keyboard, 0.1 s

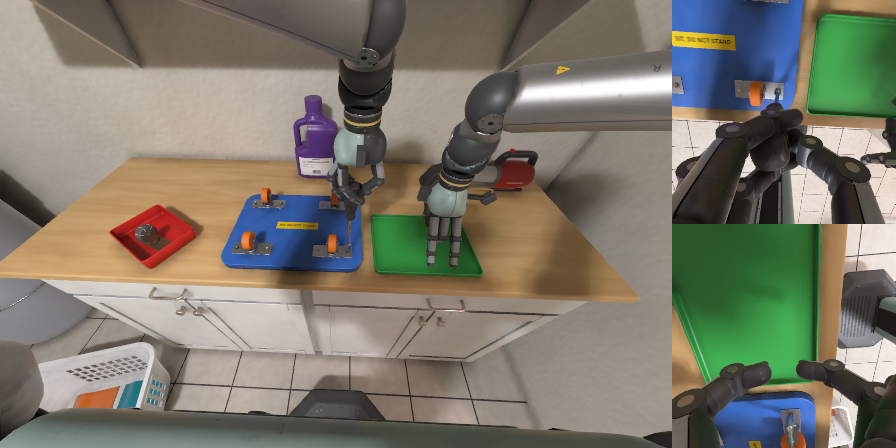R 230 420 363, -1 100 0, -4 0 -100, 20, tips 0 -20 129, 23 102 129, 0 18 131, -23 99 132. L 44 306 373, 1 100 4, 100 -1 -6, 24, tips 0 10 145, 23 7 141, 0 -31 146, -23 10 141. Base. Camera 543, 0 74 68, 100 0 0

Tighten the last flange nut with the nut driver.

L> w2 q10 x15
